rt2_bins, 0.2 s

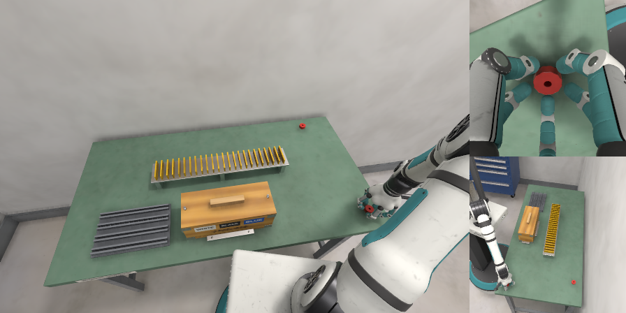R 438 -310 26, 0 0 -100, -51 86 0, 41, tips 0 -29 146, 27 -9 146, 17 23 146, -17 23 147, -27 -9 147. Base. Camera 17 193 827, 61 7 -79, 12 -99 0

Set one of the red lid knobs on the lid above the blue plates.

0 128 128 126 128 128 128 203 128 132 128 126 129 128 126 126 128 130 126 128 130 129 128 128 128 128
